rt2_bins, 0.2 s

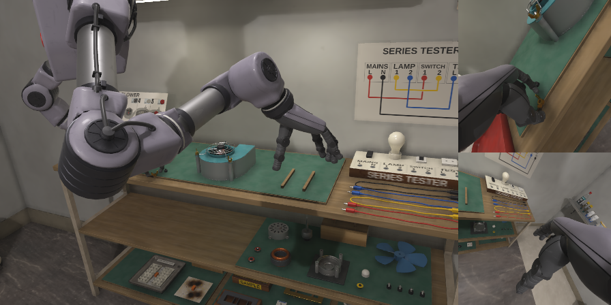R 380 -360 334, 0 0 -100, 100 0 0, 96, tips 15 -12 123, 26 105 124, 5 106 125, -16 106 122, -40 102 103. L 136 422 31, -6 21 -98, -90 -43 -3, 24, tips 15 -19 124, 23 -74 125, 5 -43 74, -11 -40 66, -27 -37 60. Base. Camera 14 -1007 667, 28 88 -38, 94 -33 -8

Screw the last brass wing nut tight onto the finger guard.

0 128 128 128 128 128 128 0 128 128 128 128 128 128 128 128 128 128 128 128 128 128 128 128 128 128 128 128 128 199 129 126 128 128 130 128 128 128 128 128 128 128 128 128 128 128 128 128
